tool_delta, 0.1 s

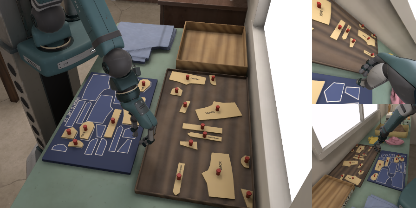R -49 678 601, -21 98 2, 76 18 -62, 16, tips 15 32 124, 24 62 126, 6 62 125. Base. Camera 738, 0 67 74, 100 0 0

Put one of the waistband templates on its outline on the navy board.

R490560489509500495501t500500500i500500500m500500500 B500500500
